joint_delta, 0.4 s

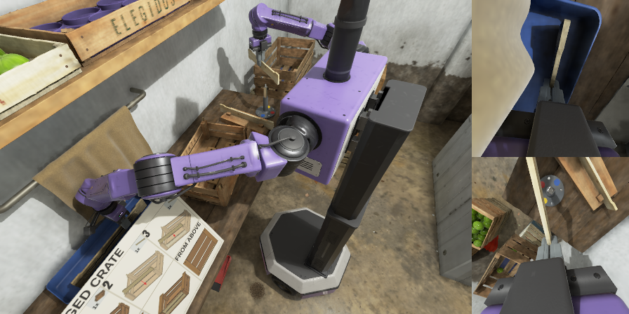R joints 77 64 118 98 -42 -136 -64, 508 -348 1082, -1 0 -100, 53 85 0, 6. L joints 109 54 24 58 -30 -67 -76, 524 573 876, 0 0 -100, -98 -19 0, 6. Torso joints 802. Base. Camera -93 597 1628, 45 -50 -74, -80 -59 -10

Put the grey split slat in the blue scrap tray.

R500501500501501500500494 L515503495507498491506522 B500500500
